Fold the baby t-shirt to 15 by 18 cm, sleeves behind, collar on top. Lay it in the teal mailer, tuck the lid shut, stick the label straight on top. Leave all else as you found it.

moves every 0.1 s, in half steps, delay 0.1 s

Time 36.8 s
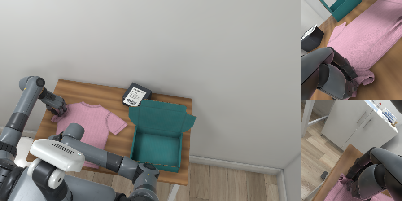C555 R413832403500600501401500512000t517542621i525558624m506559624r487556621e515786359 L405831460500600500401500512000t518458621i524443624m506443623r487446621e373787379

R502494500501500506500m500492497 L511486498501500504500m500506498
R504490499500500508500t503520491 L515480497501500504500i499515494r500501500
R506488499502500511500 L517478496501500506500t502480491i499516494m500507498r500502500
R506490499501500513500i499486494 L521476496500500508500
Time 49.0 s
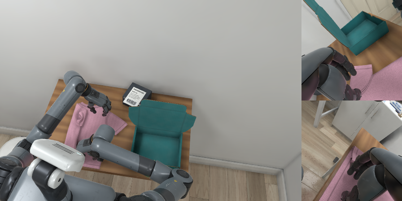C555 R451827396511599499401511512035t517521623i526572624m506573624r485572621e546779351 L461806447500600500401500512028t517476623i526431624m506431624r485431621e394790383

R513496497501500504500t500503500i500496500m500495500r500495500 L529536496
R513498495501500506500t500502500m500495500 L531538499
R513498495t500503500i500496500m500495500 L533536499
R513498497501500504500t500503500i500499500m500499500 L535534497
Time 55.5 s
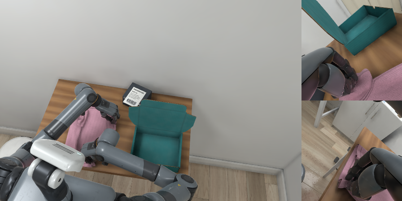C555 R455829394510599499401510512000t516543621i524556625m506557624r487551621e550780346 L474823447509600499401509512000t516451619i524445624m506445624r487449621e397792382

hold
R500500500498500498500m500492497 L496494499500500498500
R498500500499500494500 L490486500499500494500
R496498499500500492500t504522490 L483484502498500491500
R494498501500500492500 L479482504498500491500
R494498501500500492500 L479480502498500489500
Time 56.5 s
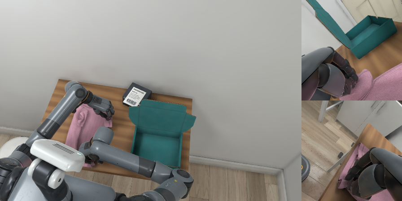C555 R454828394520598498403520512000t516543622i524556625m506556624r487551621e546779351 L467817448522598498403522512000t516451619i524445624m506445624r487449621e392793379

R494500501498500489500m500492496r500499500 L468494505498500483500
R494500501498500489500t504523489 L468498505498500481500
R492500500498500489500 L466500505498500479500
R494500501498500489500 L464506504496500479500
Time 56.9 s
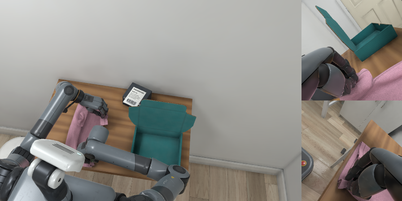C555 R453829394528596497405528512000t516543622i524556625m506556624r487550621e543778355 L461815449534594496407534512000t516451619i524445624m506445624r487449621e388794377

R494500501500500490500 L464508504496500479500
R494502501500500490500 L466510505496500479500
R494502501498500491500 L467512503496500479500
R494502501498498491500 L471514504498500481500
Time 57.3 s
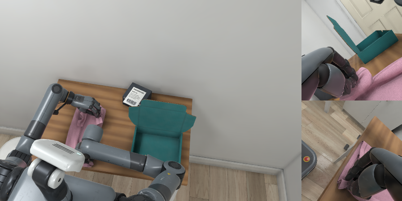C555 R452829394536593496408537512000t516543622i524556625m506556624r487550621e538777359 L453816450551586494415551510000t516451619i524445624m506445624r487449621e386796374

R494502501500500492500 L475514503498500483500
R494502499500500492500 L477516501497500485500i499514494
R496504499499500494500 L479518502499500485500
R496504501499500494500 L483516502499500487500
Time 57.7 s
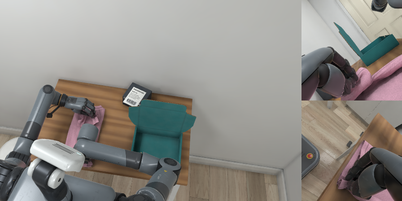C555 R451829394542591495410542511000t516543622i524556625m506556624r487550621e535776362 L447820450562578492422562509000t516451619i524446624m506445624r487449621e386796373

R496502501499500494500 L485516501498500489500
R496502499499500496500 L487516501500500492500
R498502500499500496500 L489516502500500492500
R498502500 L494510501
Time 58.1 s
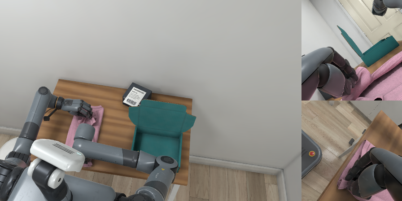C555 R450830394546589494412546511000t516543622i524556625m506556624r487550621e532776363 L444823451568573492428568509000t516451619i524446624m506445624r487449621e386796374

hold
hold
hold
L498498500500500508500t504488495i499512495m500505498r500499500
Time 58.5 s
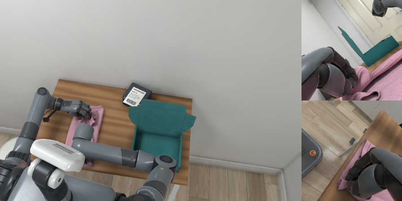C555 R450830394547588494412547511000t516543622i524556625m506556624r487550621e532776364 L444824451569572492429569509000t516451619i524446624m506445624r487449621e386796374

R498500500 L496496501502500519500t502502500i500501498m500497499r499492501
R498500500500500498500 L494496501503500523500t501519504i501490501m500488501r499487500
R498498500 L494496501504500521500t500523504i501484501m500488501r499485500
R498498502 L494498501502500521500t500524504m500486502r499490499
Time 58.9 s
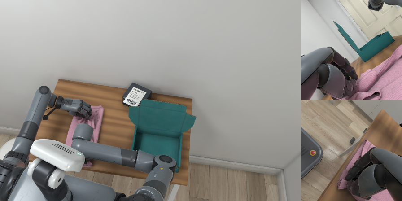C555 R450830394547588494413548511000t516543622i524556625m506556624r487550621e531776364 L443824451559581493420559510003t517459621i525441624m506439624r486440621e384795373

R496500501 L494498501501500523500t500514501i501491500r499491500
R496500499500500498500 L494496501503500525500m500495500
R496500499 L494496499503500525500
L494498499503500523500
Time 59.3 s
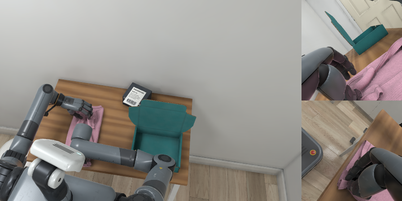C555 R449830395548588495413548511000t516543622i524556625m506556624r487550621e530776364 L440823451541591495410541511033t516478623i526429624m506428625r485429621e381794374

R498500500498500498500 L494500501503500523500
R498500502 L493500503505500526500
R496498501 L494500501504500528500
L492500500502500527500
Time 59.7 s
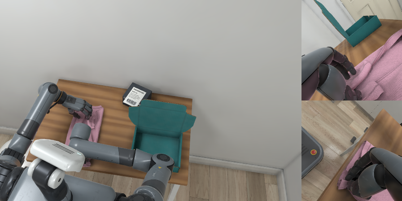C555 R448830395549587494414549510000t516543622i524556625m506556624r487550621e529776365 L438824452523597498403523512033t516478623i526428624m506428625r485428621e379793375

R498500500 L492500500502500527500
R498500500500500498500 L492502500502500527500
R498500500 L492502500503500525500
L496502501503500515500
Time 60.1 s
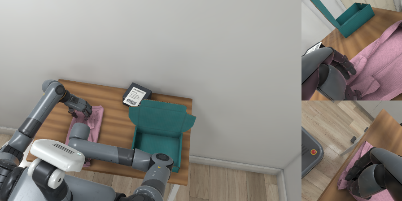C555 R448830395550586494414550511000t516543622i524556625m506556624r487550621e528775365 L435824452503600500401503512033t516478623i526428624m506428625r485428621e378790378

hold
hold
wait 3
R502494500502500511500t504519491i499486494m500494497r500502500 L498494500500498502500
R504490501502500521500t502504498i500497498m500501499r499508501 L494486501500496502500
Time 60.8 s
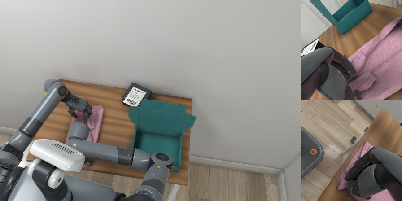C555 R448830395549587494414549511000t516543622i524556625m506556624r487550621e530776365 L435824452500600500401500512033t516478623i526428624m506428625r485428621e378790378

R506490499503500525500t501487501i501509500m500510500r499516501 L492482500500494500500
R504492499505500526500t501481502i501514500m500512500r498518501 L492480500500492500500
R504494499504500528500t501478502i501515500m500512500r499512499 L489478502500492500500
R504494499502500527500t500488501i501508500m500506500 L487476501500492500500
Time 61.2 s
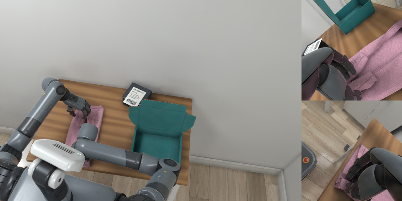C555 R448828395531595497406531512019t517531623i525565625m506566624r486567622e538779358 L433820452500600500400500506033t516478623i526428624m506428625r485428621e376790377

R504496499502500527500t500496500i500502500m500502500 L489476502500490500500
R502496500504500529500r500501500 L489476502500490500500
R502498498504500529500t500501500 L489478502500492500500
R504500499504500529500 L491480502500492500500
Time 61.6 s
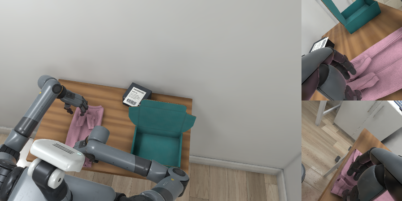C555 R448827395512599499401512512031t517523623i526570624m506570624r485569621e544781352 L431816453500600500400500500033t516478623i526428624m506428625r485428621e375790377

R502500500503500531500 L491482502500494500500
R502500500501500531500 L493486503500496500500
R502500500502500519500 L498492502500496500500
hold
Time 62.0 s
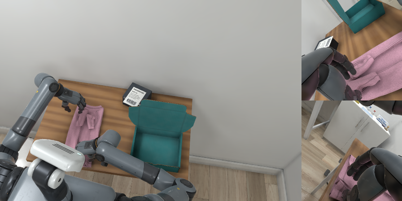C555 R448827395487599501402487512030t517524623i526570625m506570624r485570621e550784341 L429812453500600500400500495033t516478623i526428624m506428625r485428621e373789377

hold
R500494500 L497500503500494500500t500498500i500502500m500502500r500502500
R500486500498502500500 L498500510500486500500t500497500i500501500m500501500
R500482502498506498500 L497500512500482500500t501492499i500503499m500502499
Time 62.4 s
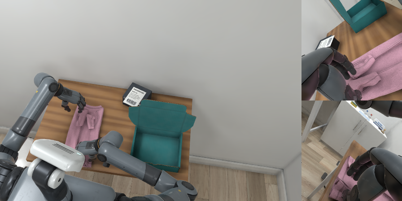C555 R447826395486599502402486512030t517524623i526570625m506570624r485570621e550784341 L429811454500600500400500492033t517478623i526429624m506429624r485429621e373789376

R501482504500506498500 L497500512500480500500t500499500i500500501m500501500
R501482506500506498500 L497500514500478500500t500496500i500502500m500502500
R502480509500508498500 L497500516500476500500t500503501i500500501m500500501
R502480511500510498500 L496500518500476500500e510508492
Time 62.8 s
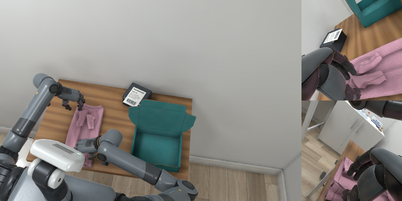C555 R448822396488599502402488516030t517524623i526570625m506570624r485570621e550783342 L428811457500600500403500477027t517474623i526430625m506430624r485430621e374790375

R503480513498510498500 L497500516500476500500
R503482513498510498500 L499502516500474500500
R502486517500514498500 L498502518502474500500
R505486526498516498500 L496500518502474500500
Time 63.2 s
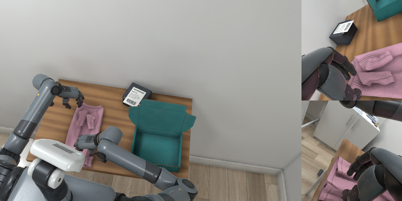C555 R448818399490599503404489525030t517524623i526570625m506570624r485570621e550783343 L428812461500600500410500457029t517476624i526430625m506430625r485430621e376792374

R507486534499518496500 L499500516500474500500
R509488545499524496500 L499502516500476500500
R510488555499528496500 L499502516500478500500
R513488564497530495500 L499502514500478502500
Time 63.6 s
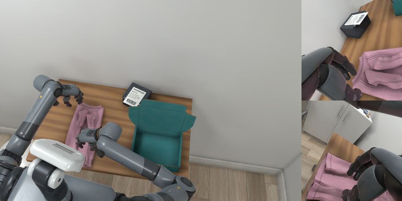C555 R450815408493600503409493541030t517524623i526570625m506570624r485570621e547782346 L427812465501600500420500440029t517476624i526430625m506430625r485430621e377793373

R513488570497530495500 L499502512502478502500
R514490575499532496500 L501502513502482500500
R514490577499532496500 L502502511500486500500
R514492577497532495500 L500502510500488500500
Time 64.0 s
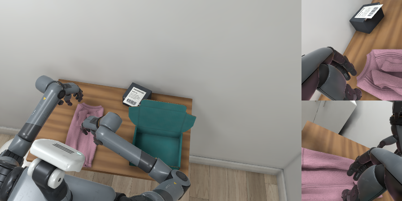C555 R453813422497600502419496559030t517524623i526570625m506570624r485570621e543782351 L427812467500600500429500430029t517476624i526430625m506430625r485430621e379794373

R512494574499530496500 L500504510500488500500
R510496566500528498500 L502504509500490500500
R508498559500524498500 L503504507500492500500
R507500553500520500500 L503506505500492500500
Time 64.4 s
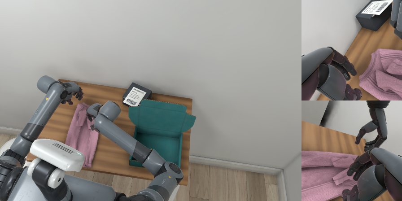C555 R456812439500600500437500578030t517524623i526570625m506570624r485570621e534779360 L427813470500600500436500423029t517476624i526430625m506430625r485430621e381794374

R506500546500518500500 L503508505500492500500
R505504542500518500500 L505510507502492500500
R505508542502516500500 L505510507502492500500
R504512540502516500500 L505510505500494500500
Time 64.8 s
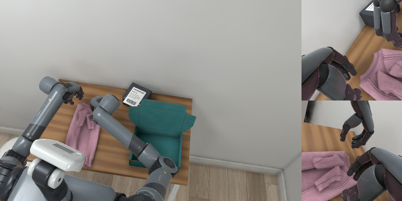C555 R457812449500600499447501585030t517524623i526570625m506570624r485570621e530778363 L428815471500600500440500420029t517476624i526430625m506430625r485430621e382795374

R503512535502514498500 L505510503500494500500
R503512533502512498500 L505512503500494500500
R503514531500512500500 L505512503500496500500
R504516529500512500500 L506510501500496500500
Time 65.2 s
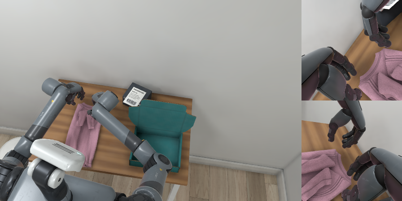C555 R458815457500600500457500590030t517524623i526570625m506570624r485570621e525776366 L429817472500600500444500417029t517476624i526430625m506430625r485430621e383795373

R502516527502510500500 L506512501
R501516523502508500500 L506512501500498500500
R500516520500508500500 L506510501500498500500
R500516518500508500500 L506510501
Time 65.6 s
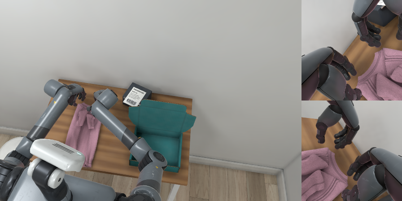C555 R459819464500600500464500593030t517524623i526570625m506570624r485570621e519775368 L431820473500600500447500416029t517476624i526430625m506430625r485430621e385796373

R501514516 L506510499
R501514515502504500500 L504508499
R500512510500504500500 L504506499
R501508506 L502504500
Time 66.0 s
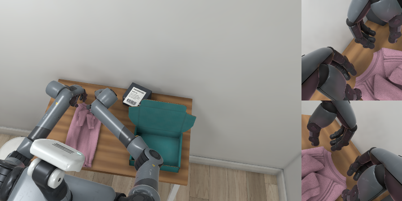C555 R459822467500600500468500595030t517524623i526570625m506570624r485570621e517775369 L432822473500600500447500415029t517476624i526430625m506430625r485430621e385796373

L500502500
hold
hold
R500504500502504500500 L498502500500496500500
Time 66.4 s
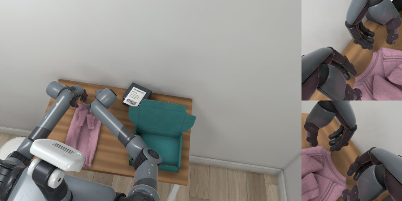C555 R459823468500600500469500595030t517524623i526570625m506570624r485570621e516774369 L432823473500600500447500415029t517476624i526430625m506430625r485430621e385796373

R498510500500508500500 L496506501500492500500
R498514500500508500500 L496510501500492500500
R498514500500508500500 L496514501500492500500
R498518500500510500500 L496514501500490500500
